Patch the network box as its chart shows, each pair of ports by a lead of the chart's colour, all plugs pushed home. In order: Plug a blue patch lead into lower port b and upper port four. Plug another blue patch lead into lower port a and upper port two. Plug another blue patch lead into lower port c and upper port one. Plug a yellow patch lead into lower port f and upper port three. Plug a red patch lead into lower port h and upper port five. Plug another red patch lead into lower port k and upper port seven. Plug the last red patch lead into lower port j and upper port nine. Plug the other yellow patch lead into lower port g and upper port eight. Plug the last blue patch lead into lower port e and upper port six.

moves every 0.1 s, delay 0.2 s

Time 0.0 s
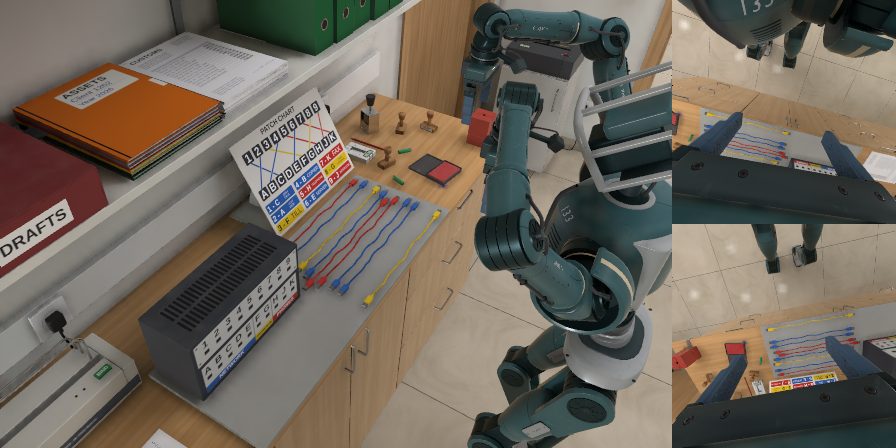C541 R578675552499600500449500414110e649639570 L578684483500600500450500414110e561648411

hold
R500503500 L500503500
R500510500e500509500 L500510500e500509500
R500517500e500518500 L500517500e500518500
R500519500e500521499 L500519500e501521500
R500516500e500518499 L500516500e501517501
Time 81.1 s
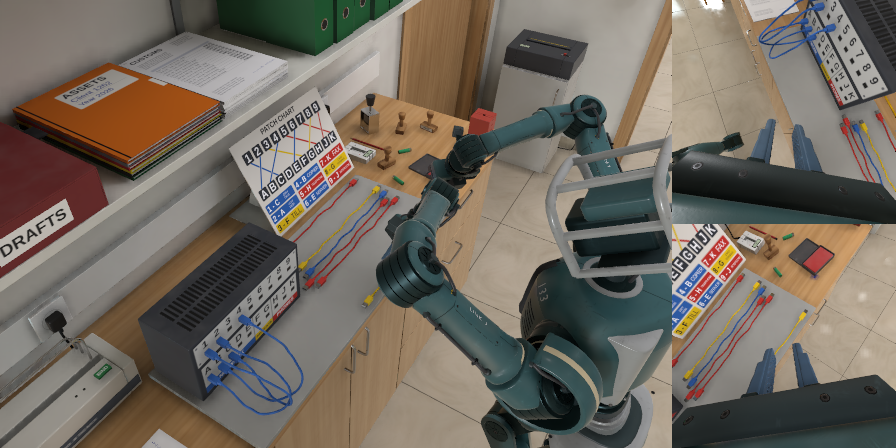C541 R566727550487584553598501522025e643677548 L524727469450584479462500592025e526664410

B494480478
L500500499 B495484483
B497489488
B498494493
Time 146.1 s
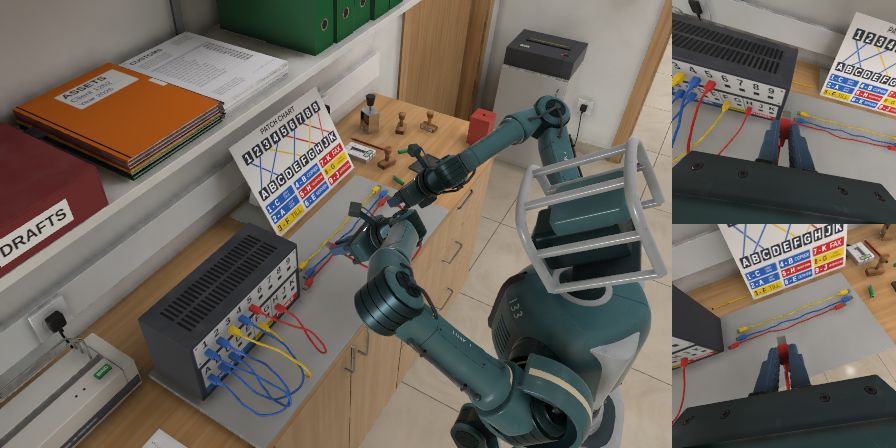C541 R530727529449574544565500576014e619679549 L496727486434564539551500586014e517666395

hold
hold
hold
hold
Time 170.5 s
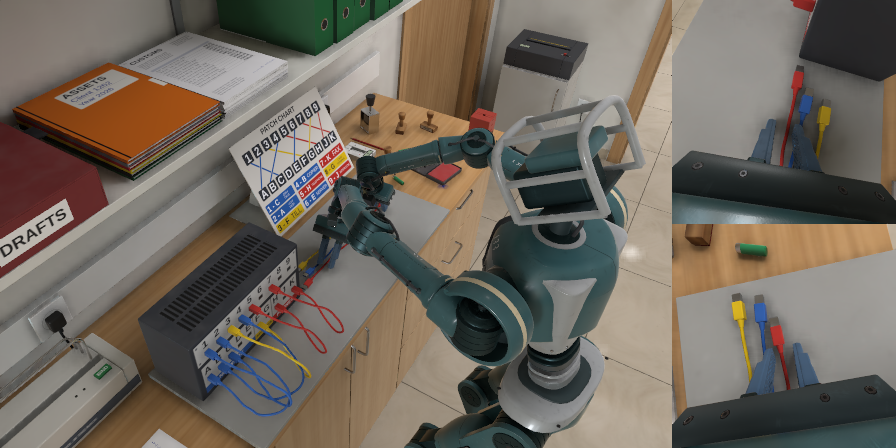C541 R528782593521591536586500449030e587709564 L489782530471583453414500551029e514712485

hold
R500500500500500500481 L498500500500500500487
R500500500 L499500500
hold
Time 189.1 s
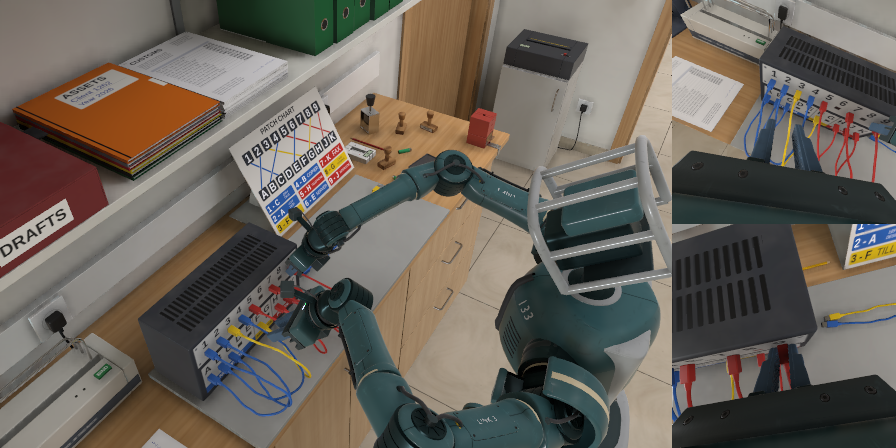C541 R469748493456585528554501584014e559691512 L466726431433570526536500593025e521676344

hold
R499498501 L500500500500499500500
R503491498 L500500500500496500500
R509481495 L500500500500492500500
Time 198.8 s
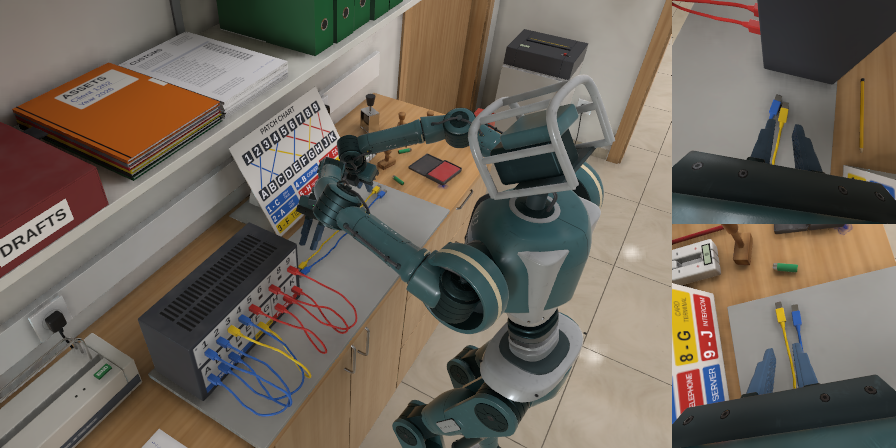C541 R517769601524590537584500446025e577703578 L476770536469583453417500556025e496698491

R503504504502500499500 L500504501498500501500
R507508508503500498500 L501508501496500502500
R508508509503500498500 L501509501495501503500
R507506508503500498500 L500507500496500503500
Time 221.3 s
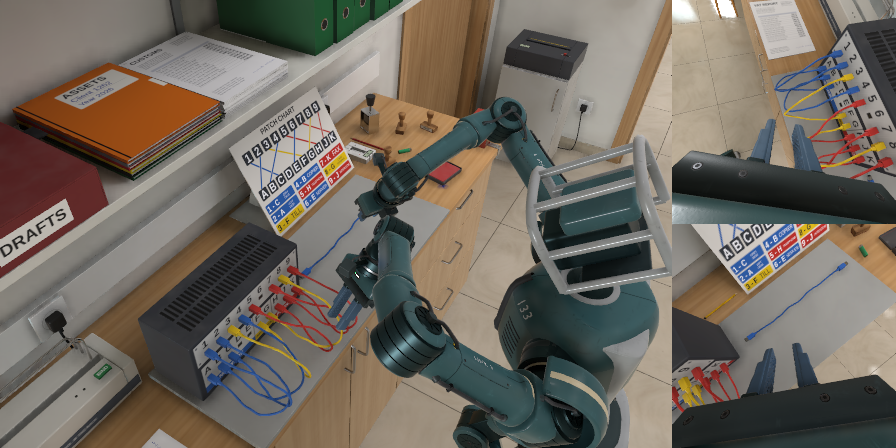C541 R517727521473584547588501548025e590672537 L498727437452583472450500586025e521664377

R510500510501504499500 L508501503
R503500503 L502500501500499499500
hold
hold
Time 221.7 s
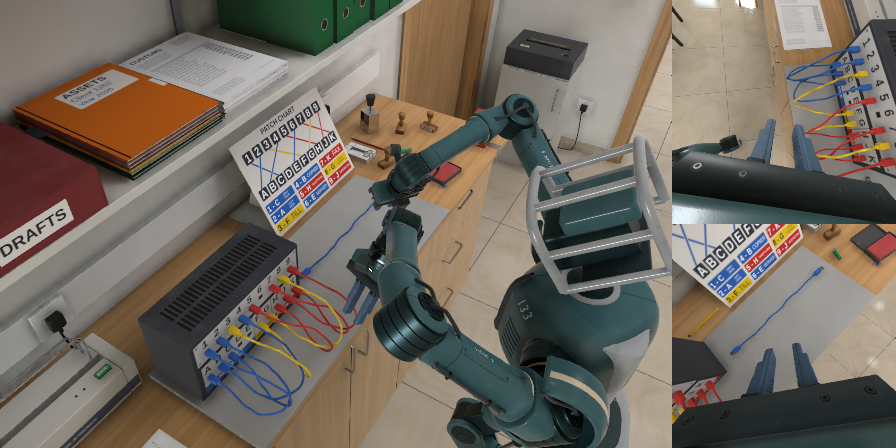C541 R524727528478584550592501540025e599673542 L504727439457584468440500580025e522663383

B501499499
B505496492
B514490477
B525482461
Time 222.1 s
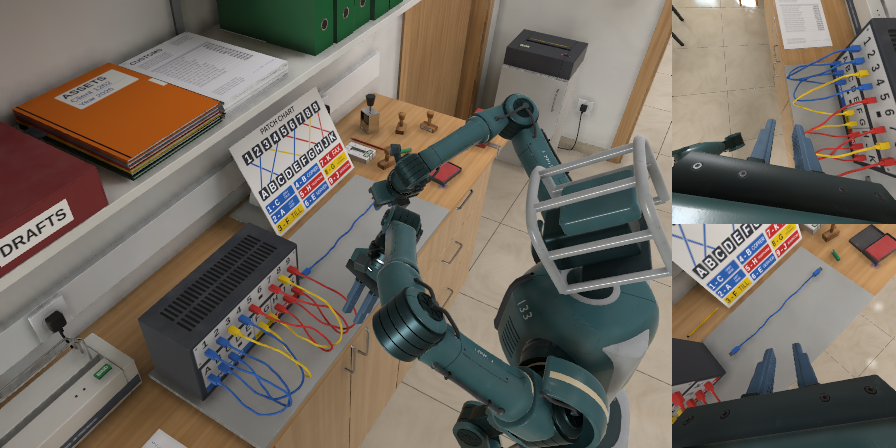C541 R524727529478584550592500539025e598673542 L504727440458585468440500580025e522663383

L499501503 B533475448
B538470438
B540468435
B539469437
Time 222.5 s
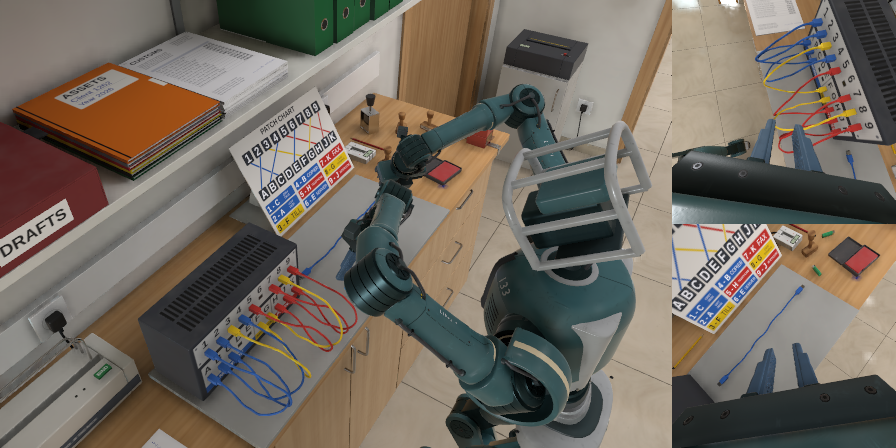C541 R532727553485584553596500527025e605673554 L500727467454585474452500587025e512663404

B534473444
B528479455
B518487471
B507495487
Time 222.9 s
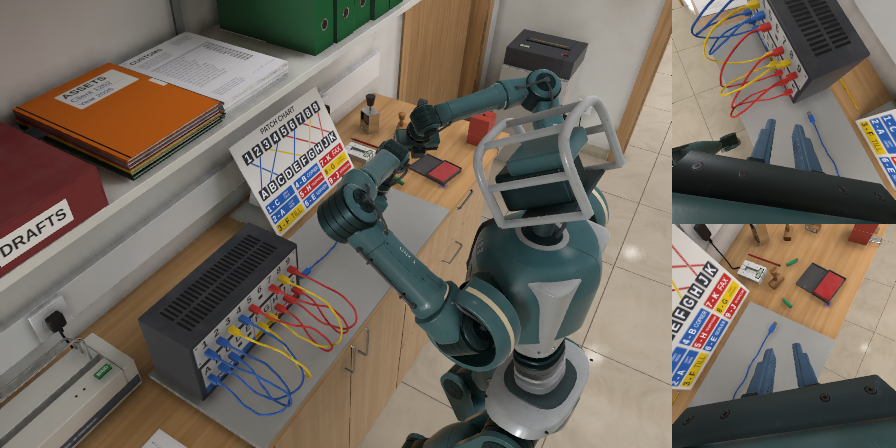C541 R548727585495584554600500509025e621673573 L501727507450585483468501595025e501663444

hold
hold
hold
hold
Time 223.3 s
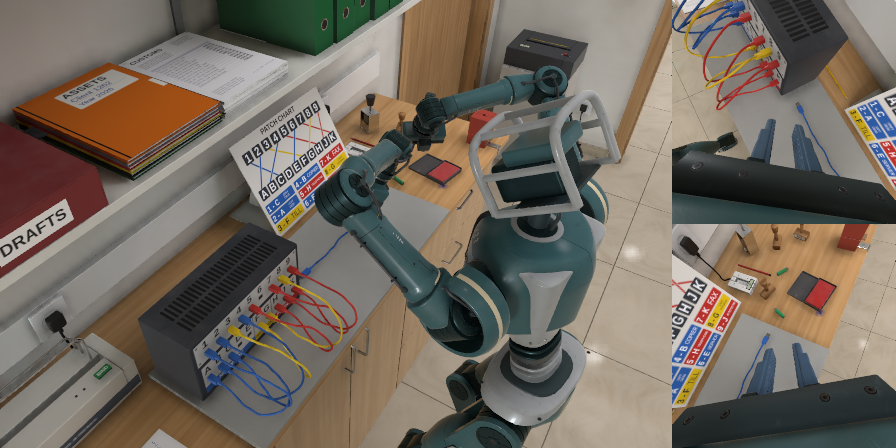C541 R552727590497584554600500505025e626673577 L502727514449585485472501596025e499663455

hold
hold
hold
hold
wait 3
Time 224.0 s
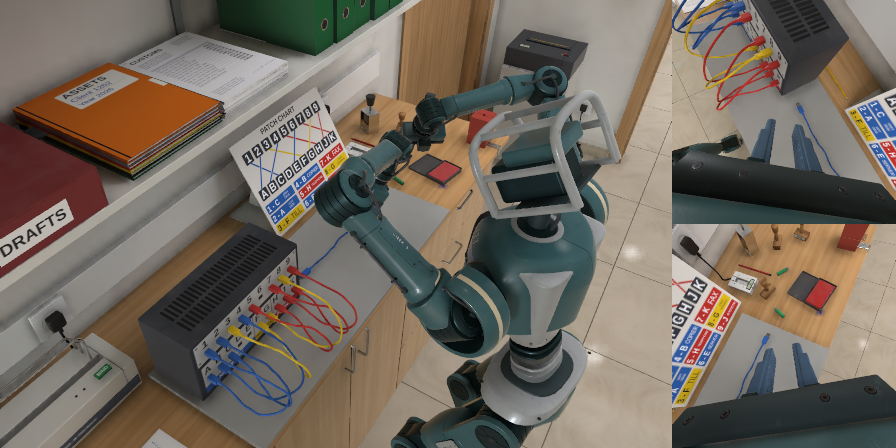C541 R552727590497584554600500505025e626673577 L502727514449585485472500596025e499663455

hold
R500500499 L500500499
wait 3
R494510502500504500500 L495510504500496501500
R488521505500510500500 L489521508499491502500
R480533510499515500500 L483534513498486503500
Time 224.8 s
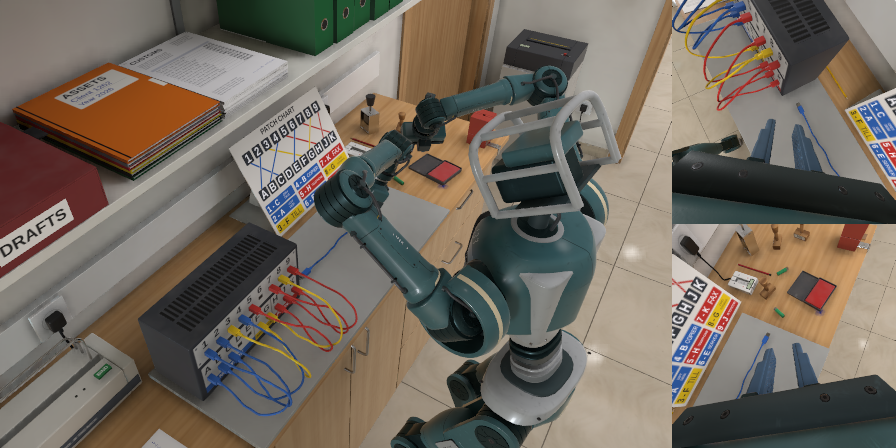C541 R552727590497584554600500505025e626673577 L502727513449585485472500596025e499663455

R475540512499518500500 L479542516498482503500
R474544512500520500500 L477545517498481504500
R473546512500521500500 L477546517498480504500
R473546512500521500500 L477547518498480504500
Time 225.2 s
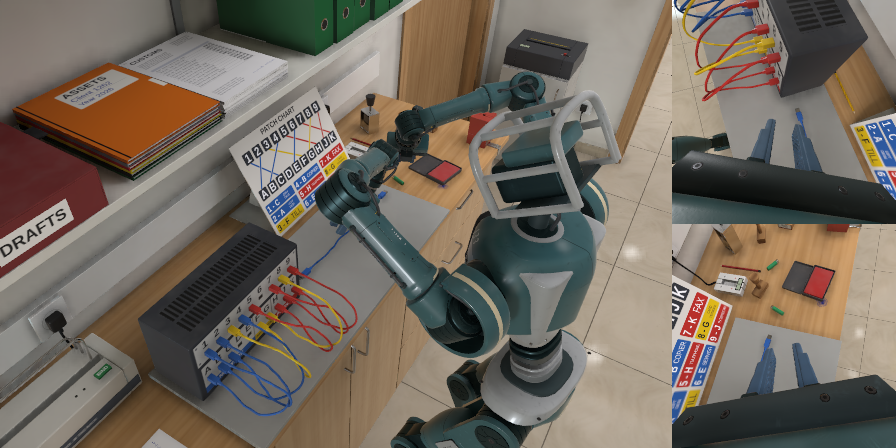C541 R544740594509584553599500484025e611678577 L495741519450582472453501588025e499671466

R474546511500521500500 L477547518498480504500
R478540510500518501500 L480541515498483503500
R483532508500513501500 L485533511498488502500
R490524504500508501500 L492525506499493501500
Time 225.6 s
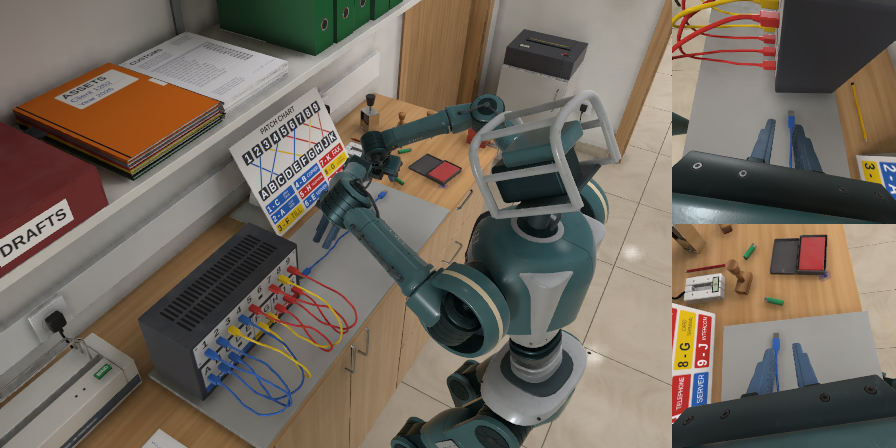C541 R532761599526585547588499453025e590693573 L485761527457578455428500569025e501690482

R495518502 L496518502
R498510501 L499510501
R500505500500500500500 L500505501
hold
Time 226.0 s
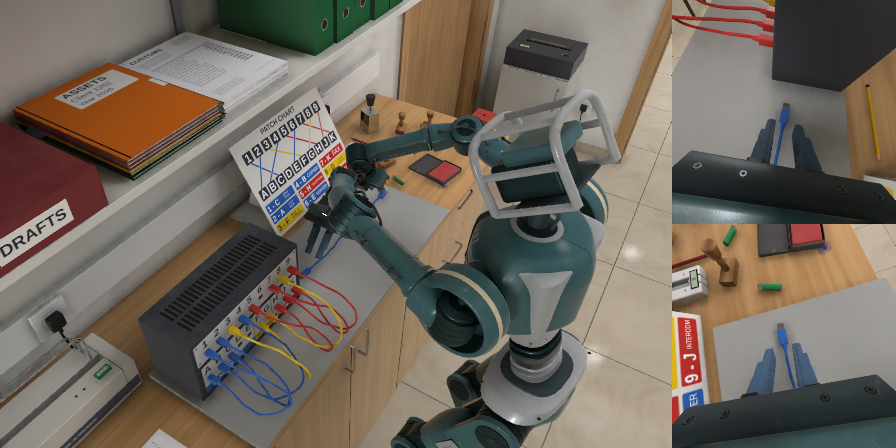C541 R526772601531585542581500441025e581704569 L480773530462577448420501560025e504703488

hold
R500500500
hold
L500500500500499500500
hold
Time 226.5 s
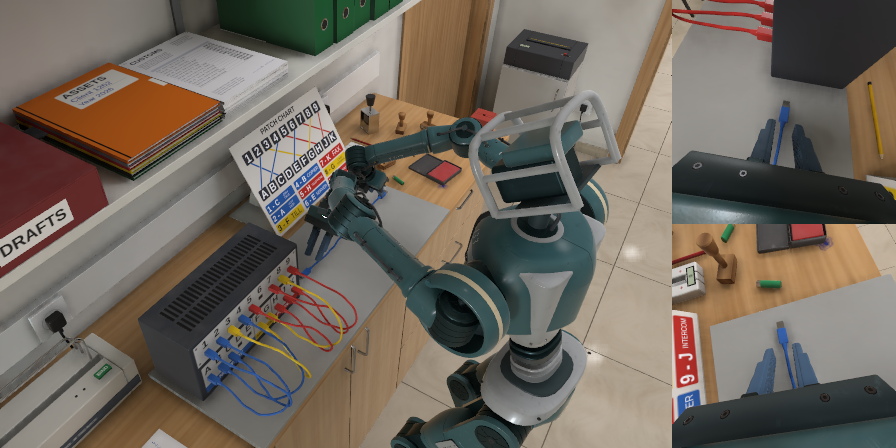C541 R526774601531585542581500441025e580705569 L480775530461577449420500560025e504704488

hold
R504504506 L496505494
R508509511501500500500 L492509489
R508512511 L491511488
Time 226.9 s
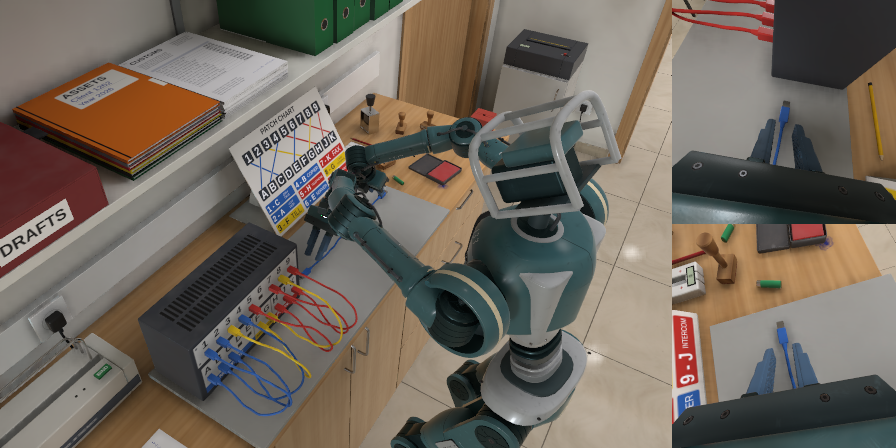C541 R526774601531585542581500441025e580705569 L480775530462577448420500560025e504704489

R507511509 L493511490500500501500
R506509507 L495510492
R503508504 L497508495
R502508502 L498507498e496508498
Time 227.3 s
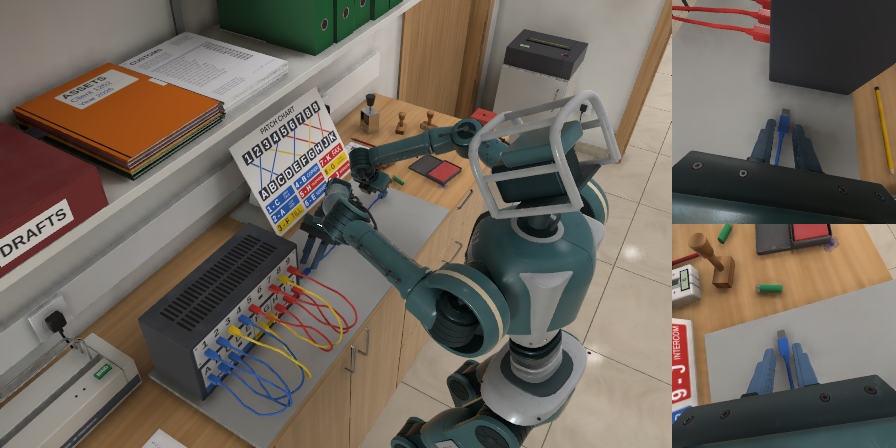C541 R530778606531585543581500441025e583707571 L477779525461576448420500560025e501704486

R501507502 L498507498e495510497
R501505502 L498505499
R500502500
hold
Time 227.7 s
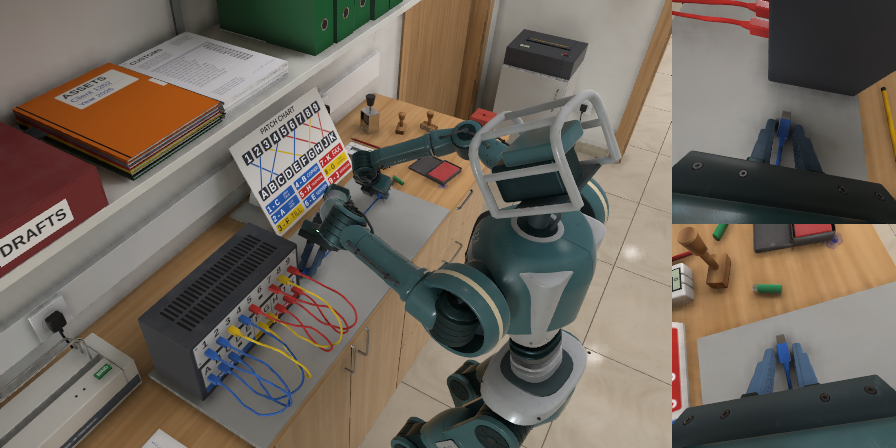C541 R531781607531585543581500441025e583709572 L476782524461576448420500560025e499707484

R500501500500500500475 L500502500500500500475
hold
hold
hold
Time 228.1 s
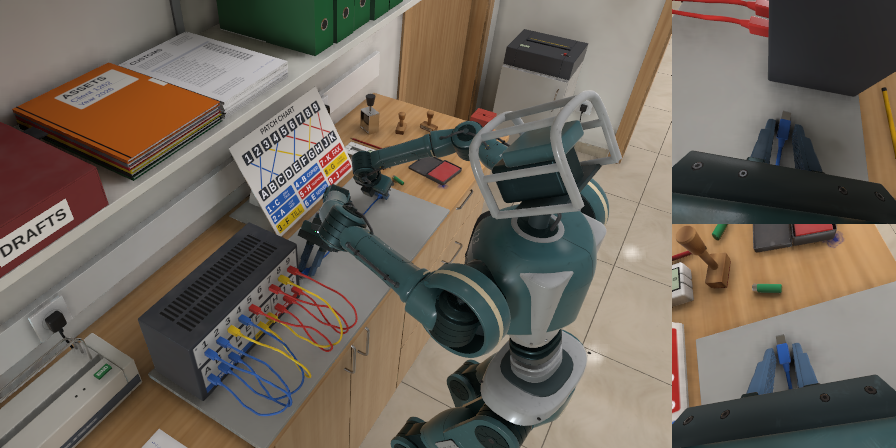C541 R531782607531585543581501441020e583709572 L475783524461576448420499560022e499707484

hold
L500502499500500499500
hold
hold
R500488499 L500488500
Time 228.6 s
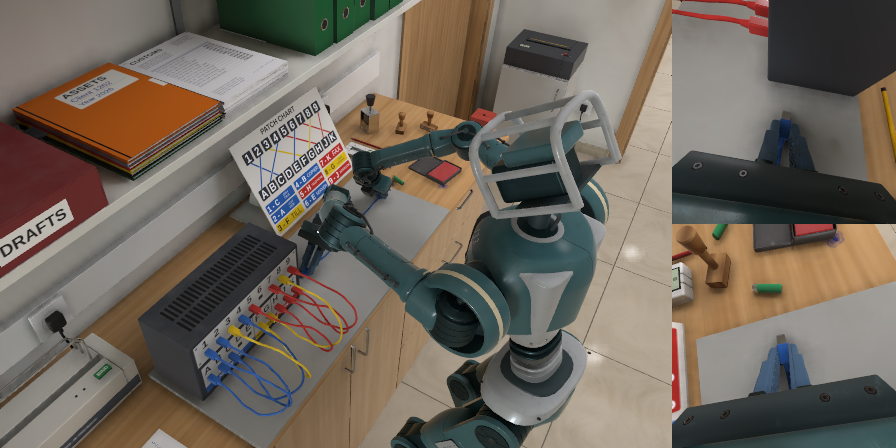C541 R531782607531585543581501441014e583709572 L475783524461576449420499560014e499707484

R500474498500498499500e505481501 L501472501500502500500
R504457496500494499500e513467504 L502454504500509500500
R509446494501489499500 L503445506499517501500
R513441491502485499500 L504441508498524502500
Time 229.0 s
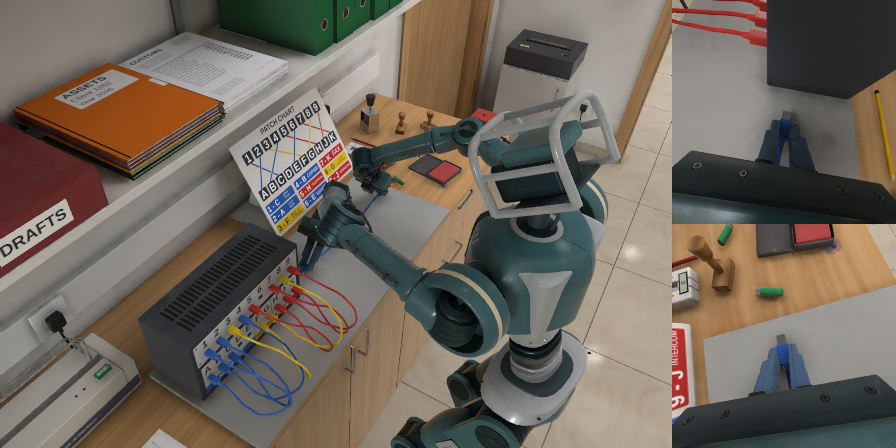C541 R531776607531584544581500442014e584705572 L475777524461577449420499561014e498703483

R515443488502482499500 L505443510498529502500
R514451485502480499500 L507451512498531502500
R512459483503478498500 L509459515498533503500
R511467482503478498500 L510467516499533503500
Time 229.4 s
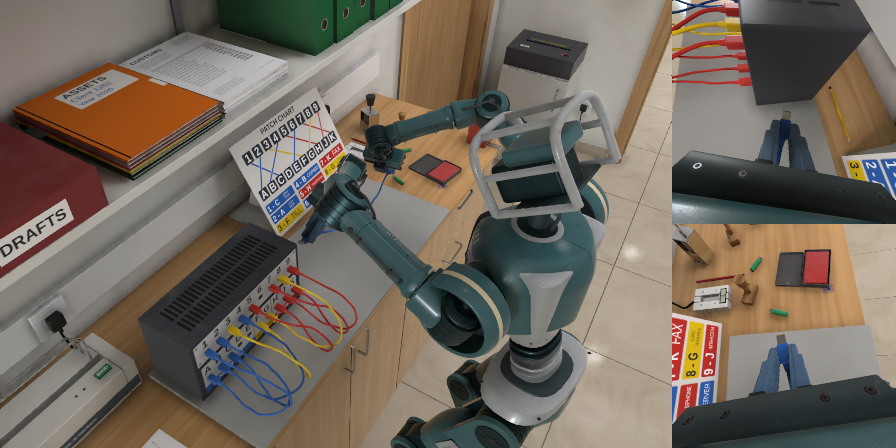C541 R536752603521583552592501461014e597687575 L477752527444574464446499584014e499685477

R509471482503478499500 L512471517500533503500
R507476481503478500500 L514476517500533503500e500479478
R505481480503478500500 L516481518500534503500e498483478
R504486480503479500500 L518486518501534503500e495489479
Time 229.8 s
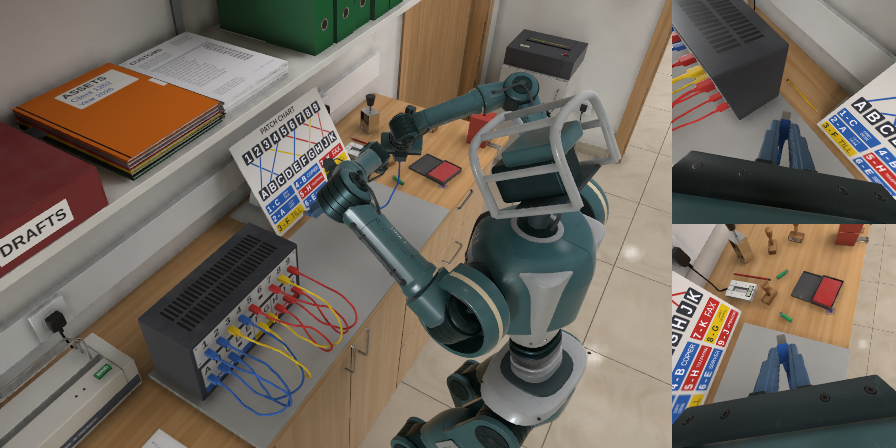C541 R541736595503580560600500495014e611676576 L482736534430571496494500600014e500672468

R502490480503479500500 L519489519502533503500
R501492480502478501500e522497500 L520492519502532503500
R500494481502480501500 L519494517502530502500
R500496485502485501500 L515496513501524502500
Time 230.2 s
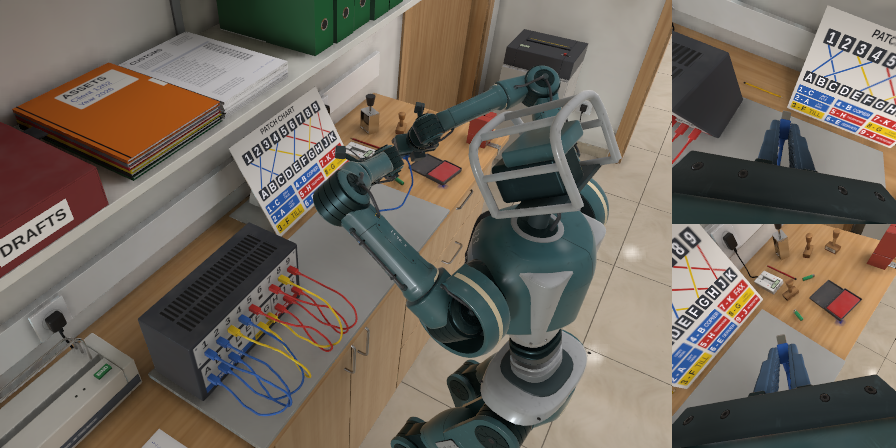C541 R543729586482576562596499528014e622673576 L490729542434567533545500589014e498667459

R500497490501490500500 L510498509501516501500
R500499496500495500500 L505499505501508500500
hold
hold
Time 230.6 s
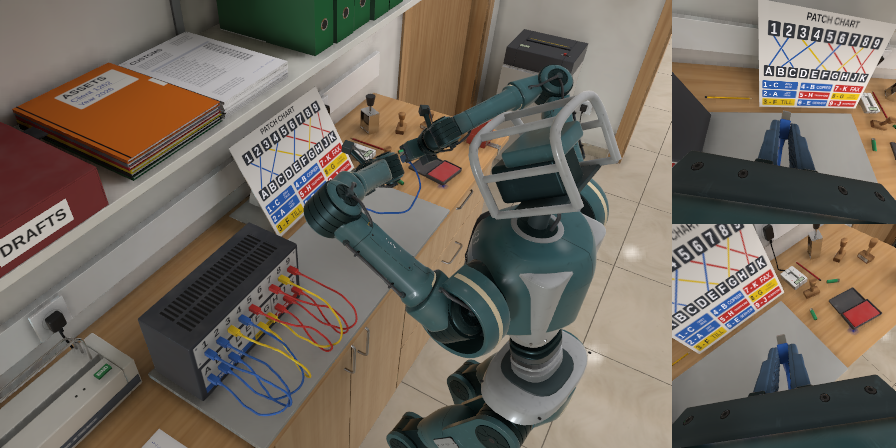C541 R543727579467574558586499550014e629672577 L497727548448565556574501567014e494668453

R500500500500500500500
B498503503
B495508507
B492513512
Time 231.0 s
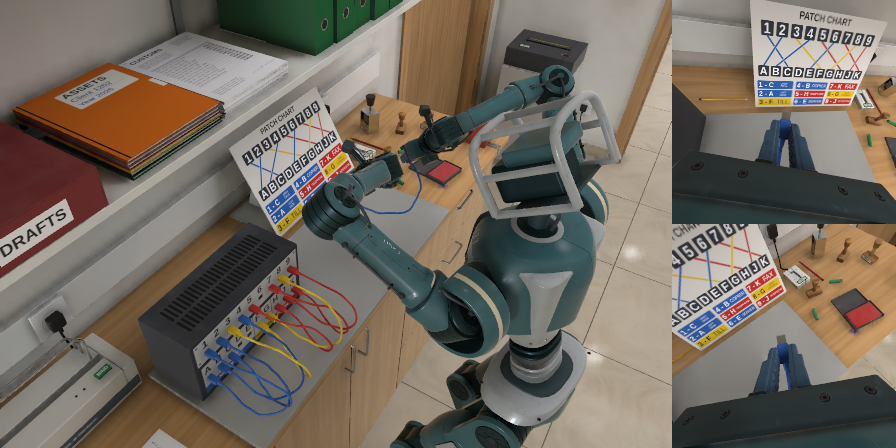C541 R543727579466575557586499552014e630673577 L498727548450564557575500566014e494668452

B488518517
B485522522
B483525526
B481529529
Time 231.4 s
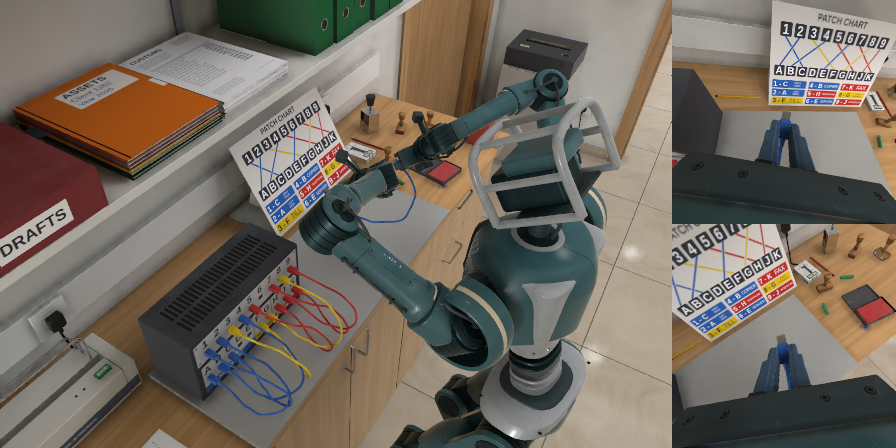C541 R537727569464575556583499555014e624673572 L492727536447565555572500569014e493668442

B479532531
B478533532
B477535534
B477535534
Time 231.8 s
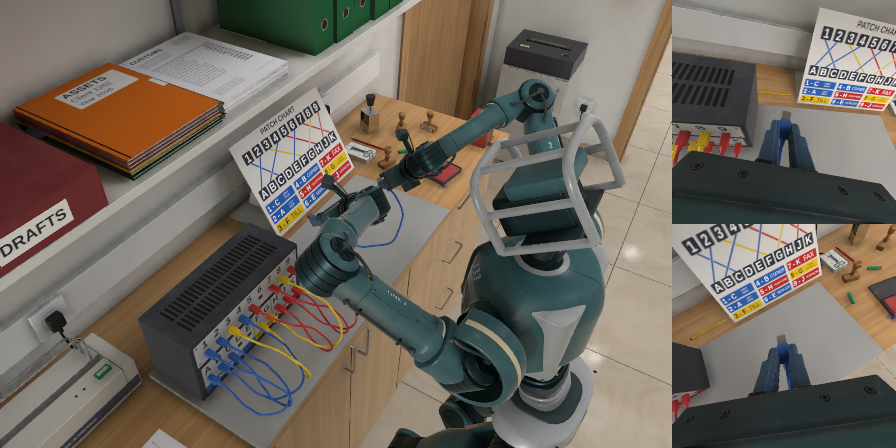C541 R525727546459575552578499563014e612673558 L483727510442565550566500575014e492668418

B477535535
B478533533
B479531531
B481528528
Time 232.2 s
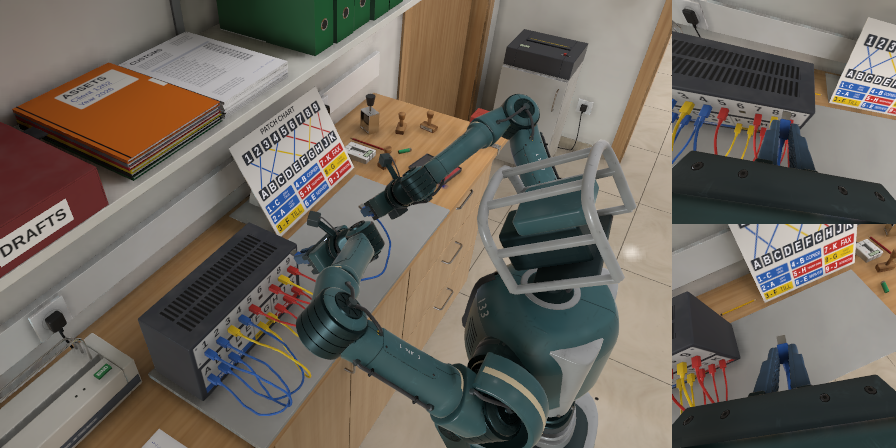C541 R513727519453574548571499570014e599673541 L476727479437564544557500582014e495668388

B483525525
B486522521
B489517517
B492512512
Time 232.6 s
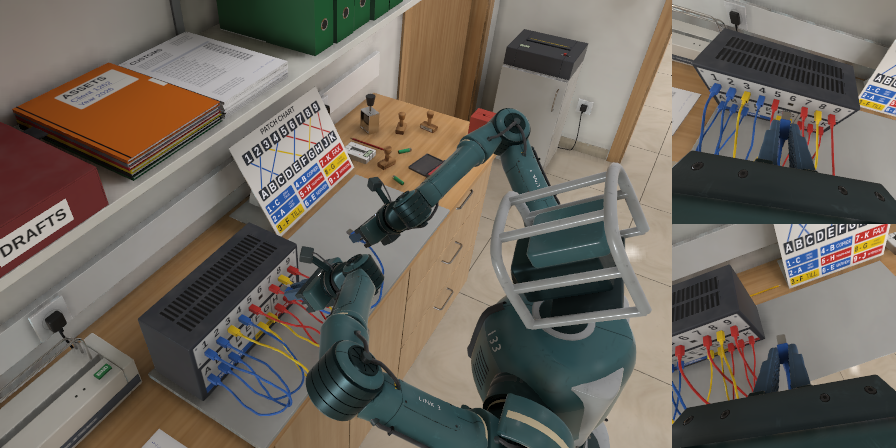C541 R506727497450574544565499576014e589673525 L473727454434564538550500586014e499668364

B495507507
L500500501
hold
hold
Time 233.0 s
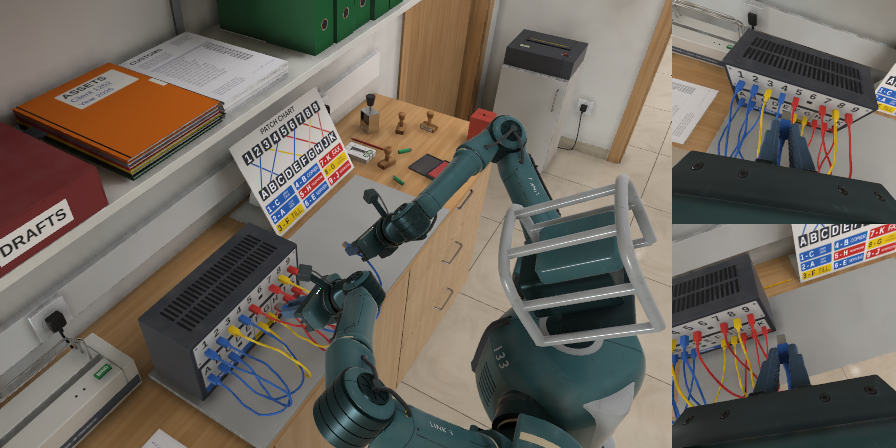C541 R504727489448574542562499578014e586673517 L472727444433564536547500588014e502668353

hold
hold
hold
hold
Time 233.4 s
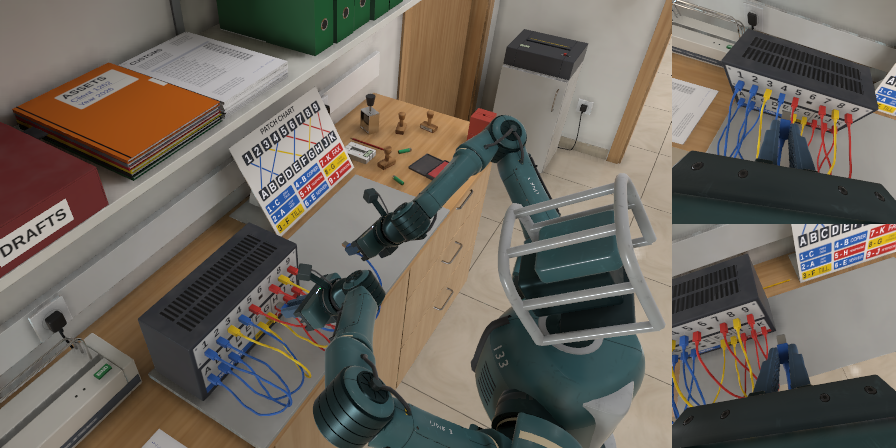C541 R504727489448574542562499578014e586673518 L472727445433564536547500588014e502668353

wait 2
R499502499500499500500 L497510502499501499500
R498505499 L492523505498502497500
R497508499500498500500 L487536509498503496500
R496509498500497500500 L485546511497503495500e487523515
R496510497500497500500 L484551512497504494500e488526517
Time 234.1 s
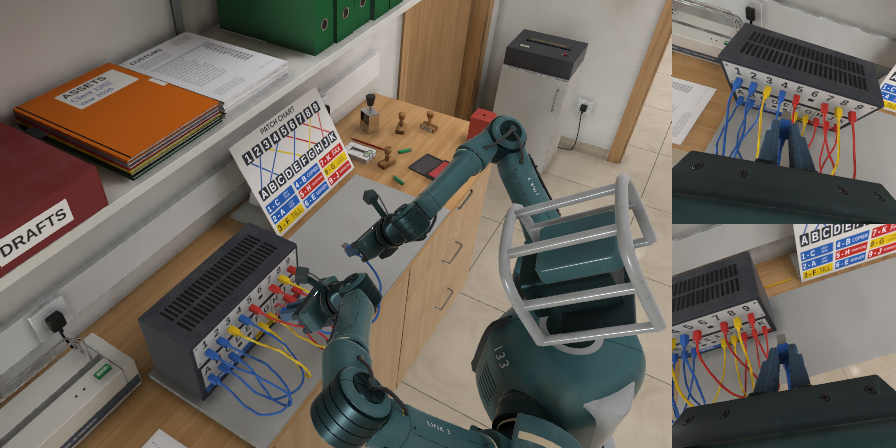C541 R504728489448574542562499579014e585673518 L470732445434566536549501587014e500671354

R496511497499497500500 L483551512497504494500e489528517
R497510498499497500500 L485545510497503495500
R498507499500497501500 L486538509497503496500
R499506499 L487531508
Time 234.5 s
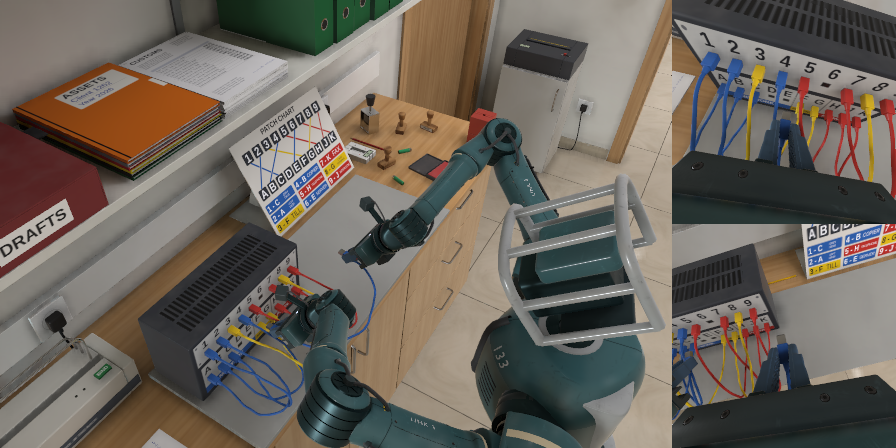C541 R502733488446575539558500581014e584675518 L463753451442573536553500585014e495682362

R499505499 L487524508
R499503500 L489515508
L490507506
L493502504500500499500
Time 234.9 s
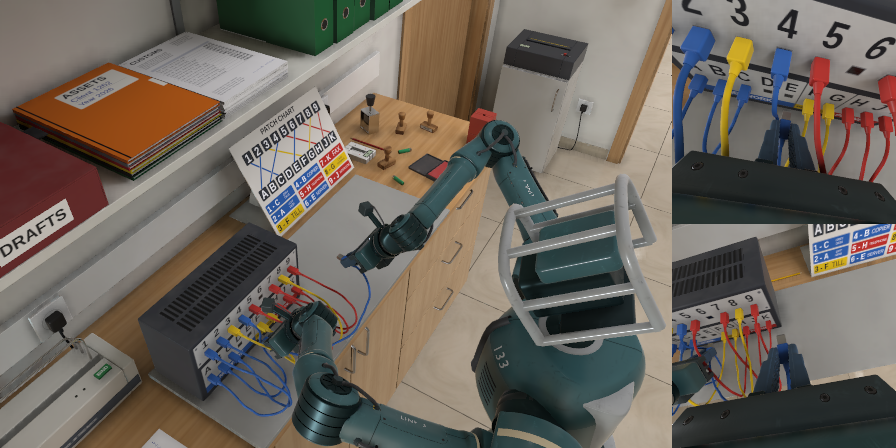C541 R501735487444574537556500583014e583677519 L457767455446576536556501583014e492692367

R500500500 L496501503
L498500501500500500500
L499500500
hold
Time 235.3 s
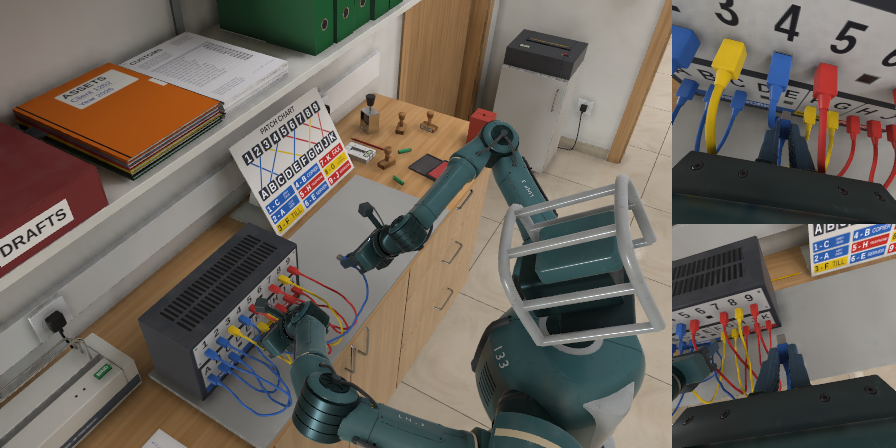C541 R501736487444574537556500583014e583677519 L454769457447577535556500583014e492695369

hold
hold
hold
R500500501
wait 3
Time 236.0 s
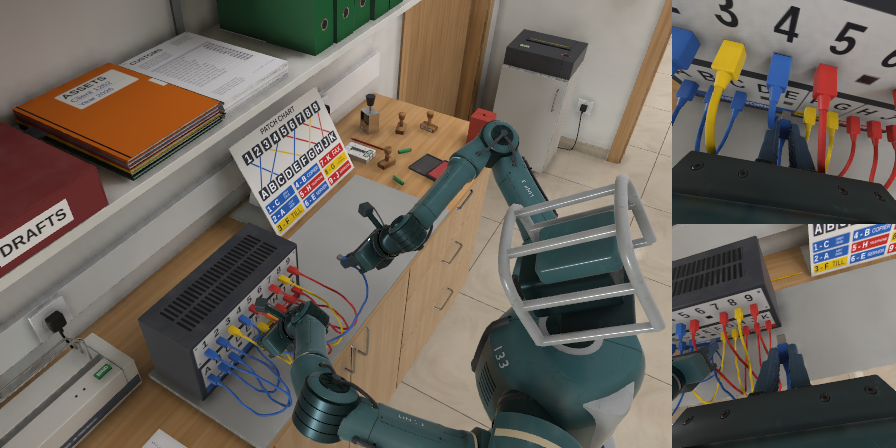C541 R501736487444574537556500583014e583677519 L454769457446577535556501583014e492695369

R499500500 L498501501
L497501503
L496501504
L495501503501501500500
L494501503
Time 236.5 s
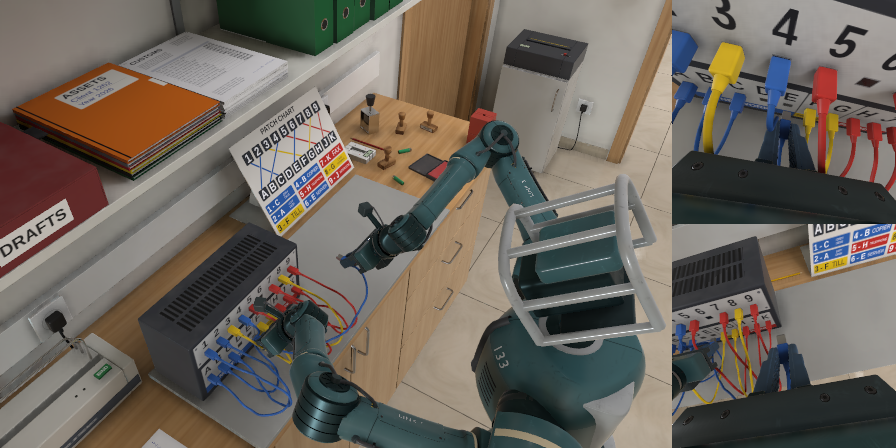C541 R501736488444574537556500583014e583677519 L454769458446577535556501583014e492695370

L494501503
L495501504
L495501504e502498506
L495501503e502498506
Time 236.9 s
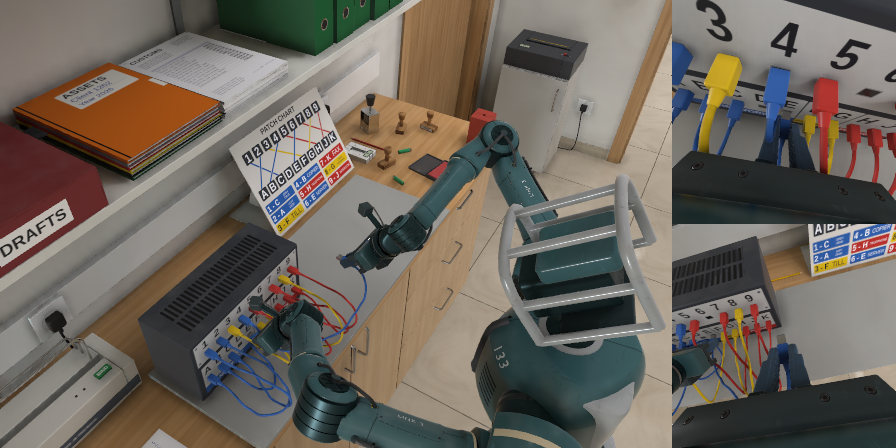C541 R501736487444574537556500583014e583677519 L451769459447576537556500583014e492696370

L494501504e500504505
L493501505
L492501505
L491501506
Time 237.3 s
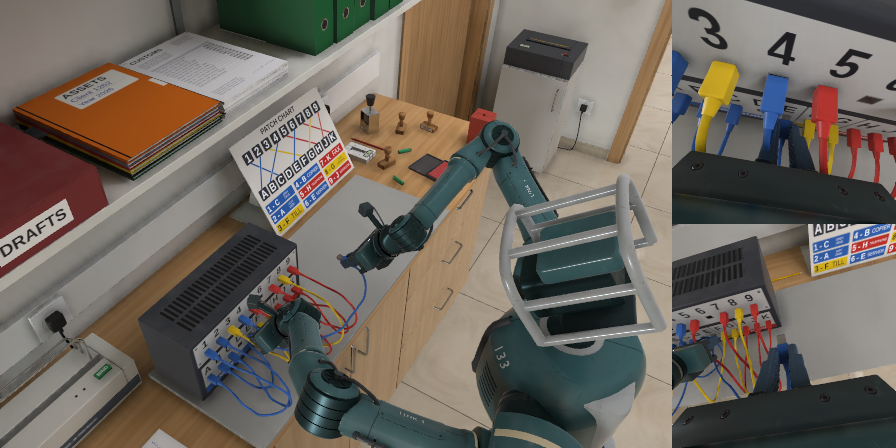C541 R501736487444574537556500583014e583677519 L450769460446576536556500583014e492696372

L490501507500500500500
L489501507
L491501506
hold
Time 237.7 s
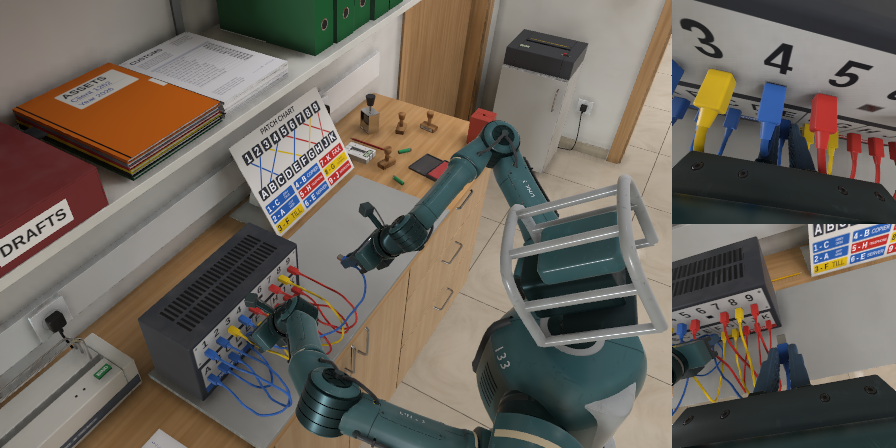C541 R501735487444574538556500583014e583677519 L449769461446577535556501583014e493697373

hold
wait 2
L495501504
L497501502501501500510
L498501501501501500508
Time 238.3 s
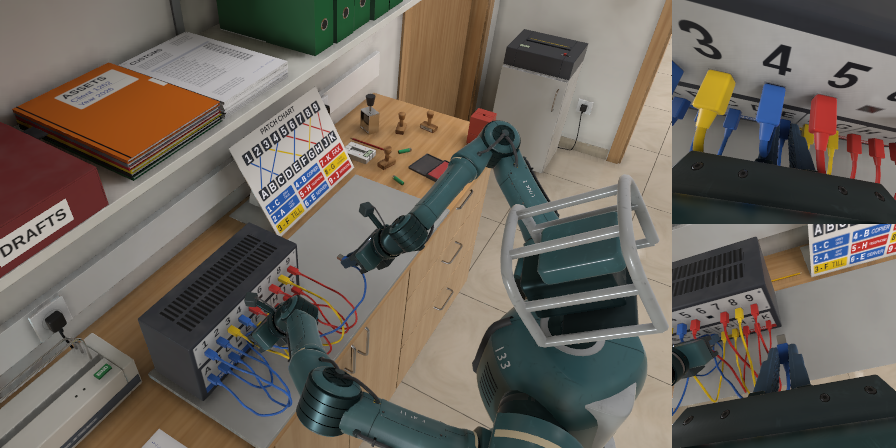C541 R502735487444574538556500583014e583677519 L449769461446577535555501583014e493697374

hold
hold
L498501499
L506498494
